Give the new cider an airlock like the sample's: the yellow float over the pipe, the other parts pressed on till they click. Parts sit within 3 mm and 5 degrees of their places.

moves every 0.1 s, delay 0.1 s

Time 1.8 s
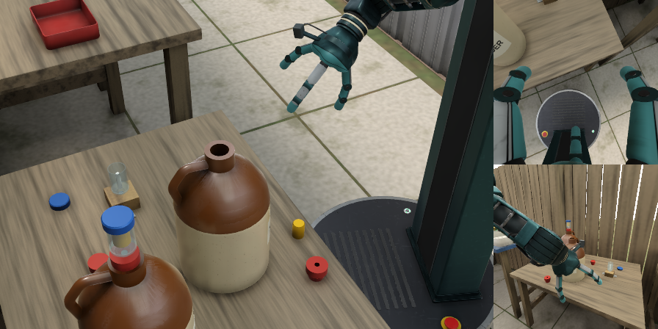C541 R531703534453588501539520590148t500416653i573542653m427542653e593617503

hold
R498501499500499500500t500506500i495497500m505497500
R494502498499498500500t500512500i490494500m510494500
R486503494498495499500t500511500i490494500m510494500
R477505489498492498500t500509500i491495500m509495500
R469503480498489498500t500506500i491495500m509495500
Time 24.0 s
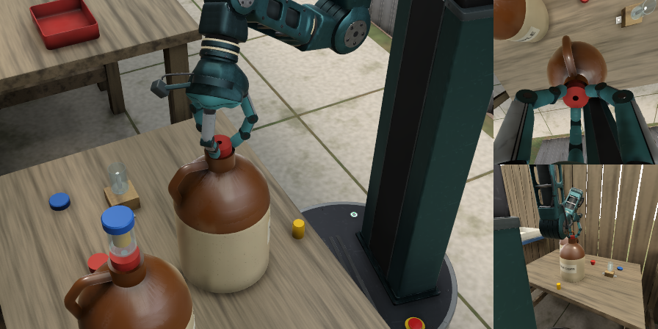C541 R489677462499600497529503596033t500476651i521512651m478513651e542651513

R500500500t500499500i501500500m499500500
Rt500499500
Rt500499499i501500499m499500499
Rt500498500i501501500m499501500
Rt500492500i507504501m493504501
Rt500491500i508504501m492505501
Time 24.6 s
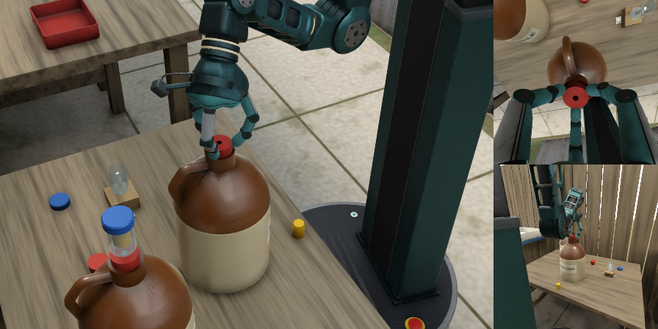C541 R489677462499600497529503596043t500470652i525515651m474515652e542651513

Rt500494500i506503501m494503501
hold
R500499500
R500496500
R499491501
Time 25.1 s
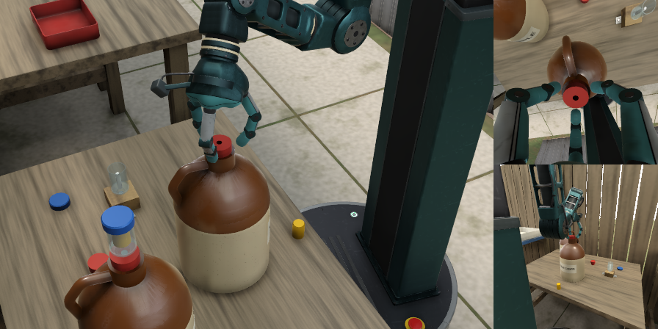C541 R489676462499600497529503596055t500464652i531518652m468518652e542651513

R497486506499503502500
R493482514498506505500
R484489528496510508500
R476501538495513510500t500501500i499499500m502499500
R469517539494516510500t500504499i493496498m507496498
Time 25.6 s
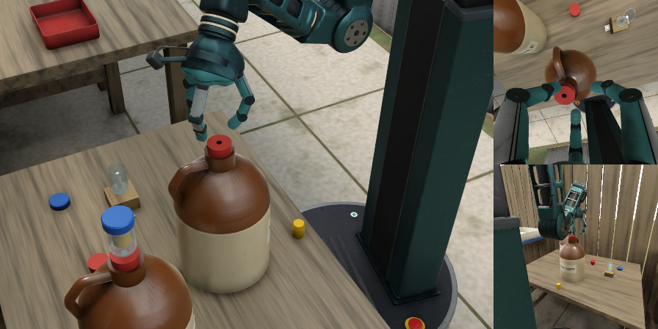C541 R481672474487599492543513590054t500465652i530518652m469518652e546651517

R466528533495517510500t500501500i499499500m502499500
R464537527495517508500t500505499i493496498m508496498
R463540523496517505500t500499501i502501501m498501501
R461541522497518501500
R459540521498518497500
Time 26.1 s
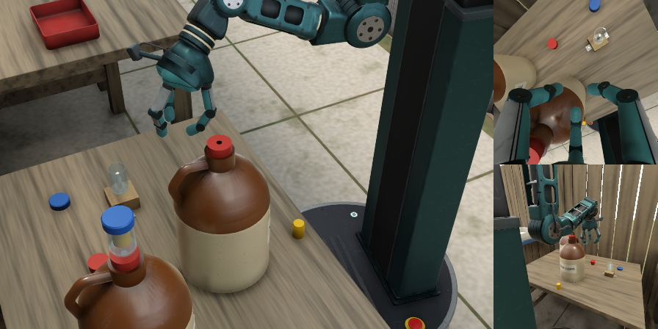C541 R462690487477597490566523571049t500466652i528516652m472516652e551652519

R459541520500517494500
R459540519501517491500i501501500
R459540519502516490500
R459538519502516489500
R463535517503514490500
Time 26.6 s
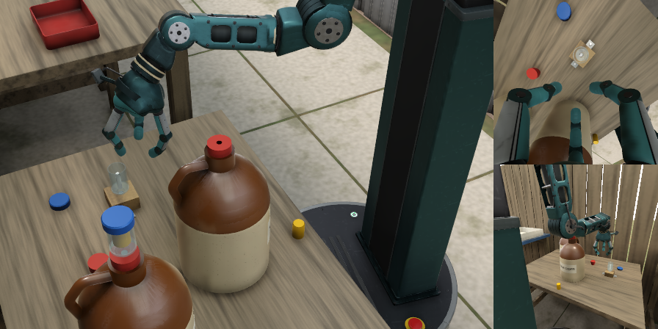C541 R443709496490599496585510552051t500466652i529517652m471517652e529649516

R468529514503512491500
R478520510502508494500
R487511505502505497500
R495505502
hold
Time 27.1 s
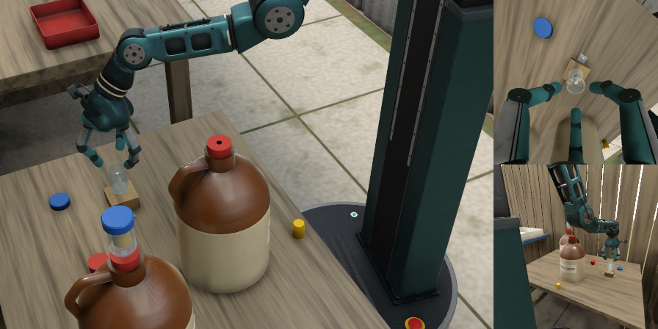C541 R433718501500600500592500540051t500466652i530517652m471517652e513643514

hold
hold
hold
R499504501
R499508502
R499513502
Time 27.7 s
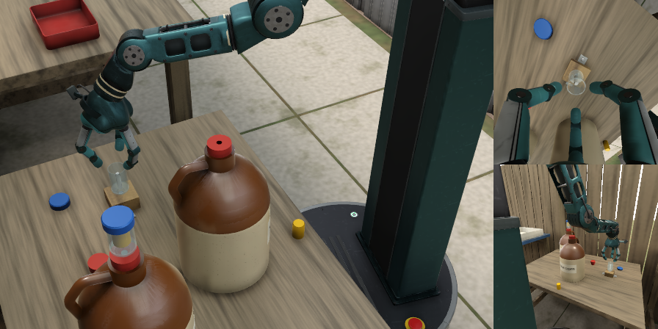C541 R433719501500600501592500540051t500466652i530517652m471517652e512643514

R499517501
R499520501
R499519500
R500517500
R500513500
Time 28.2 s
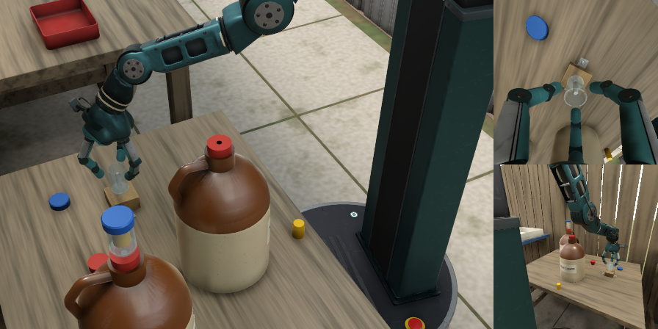C541 R433728501500600501592500540051t500466652i530517652m471517652e507640514

R501509500
R500505500
R500503500
hold
hold
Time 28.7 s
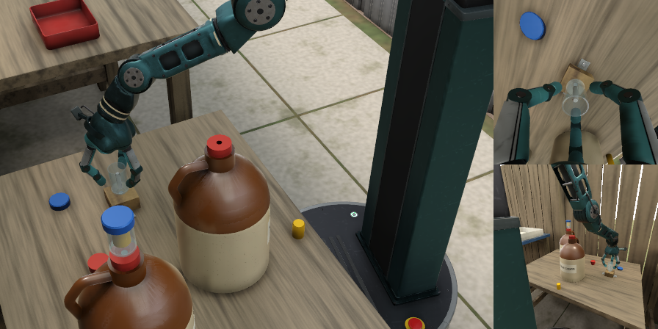C541 R433732501500600501592500540051t500466652i530517652m471517652e505639514

hold
Rt500505500i496498500m504498500
hold
Rt500505500i496498500m504497500
Rt500505500i496498500m504498500
Rt500505500i496498500m504498500
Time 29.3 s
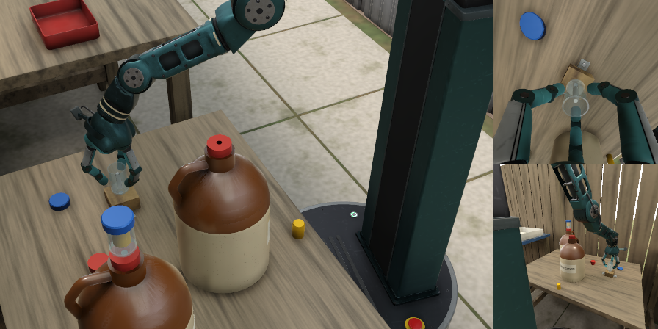C541 R433732501500600501592500540040t500472652i525515652m475514652e505639514

Rt500505500i496498500m504498500
Rt500505500i496498500m504497500
Rt500499500i499499500m500500499
Rt500512495i486492494m515491493
Rt500523488i472484483m529483482
Rt500532482i464479473m538478473
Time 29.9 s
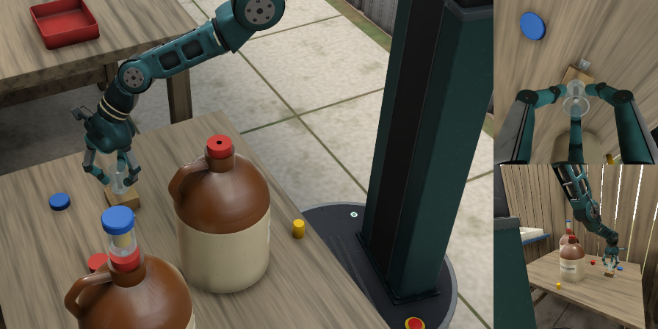C541 R433732501500600501592500540031t500476652i521512652m478512652e505639514

Rt500528484i467481477m534480476
Rt500522489i475485485m528484483
Rm527484484
hold
Ri475486485
hold
R500498500
R500495500
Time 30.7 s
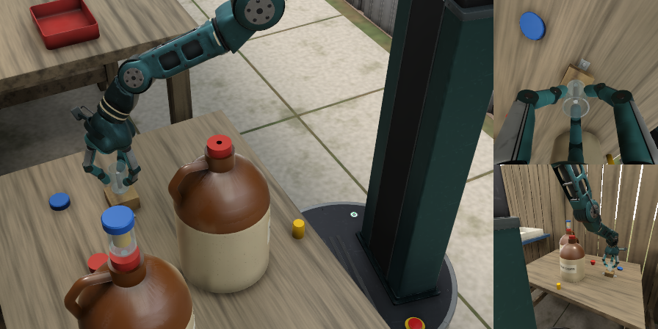C541 R433732501500600501592500540031t500477652i520512651m479512652e505639514

R500489500
R500482500
R501474499500499501500
R503468499499498503500
R509468497499496507500t500523489i474485484m529483482
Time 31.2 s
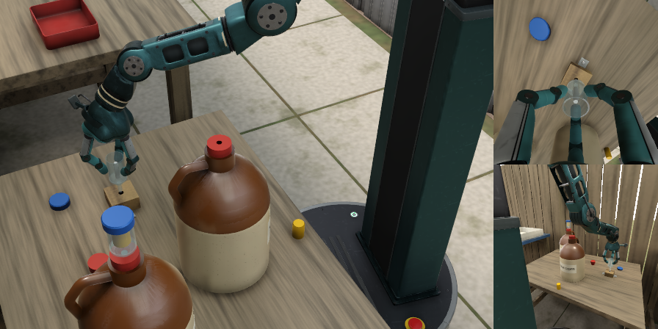C541 R433719501496600500591503542031t500477652i520512651m479512652e513643515

R516471495498494512500t500526486i470483480m532481478
R523475492497491515500t500529484i467481477m535479475
R526477491497490516500t500530483i466480475m536478473
R526479490498490517500m536478473
R527480490498491517500m536478473
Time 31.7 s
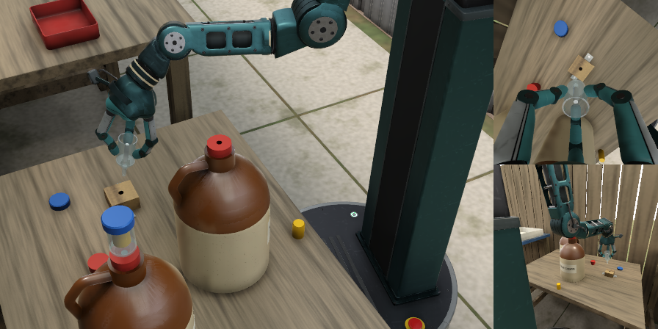C541 R445707497470595493579528555030t500477652i520512651m479512652e538651517

R526482491499492516500
R523485492499492514500
R517488493499494510500
R511492496499496507500
R506496498500498504500
